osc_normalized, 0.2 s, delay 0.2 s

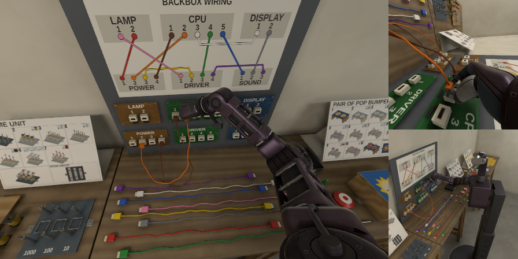R 606 -204 1118, 64 -14 -75, 21 98 -1, 5, tips 14 28 104, 13 53 105, 5 38 53, -8 36 47, -18 36 42. Base. Head -23 43. Camera 124 -34 1527, 67 -28 -68, -39 -92 0

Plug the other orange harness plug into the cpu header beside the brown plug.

[-0.014, 0.001, 0.024, 0.000, 0.000, 0.000, 0.69, -0.001, -0.028, 0.002, -0.003, 0.031, 0.001, 0.000, 0.000, 0.000, 0.000, 0.000, 0.000, 0.000, 0.000, 0.000, 0.000, 0.000, 0.000, 0.000, 0.000]
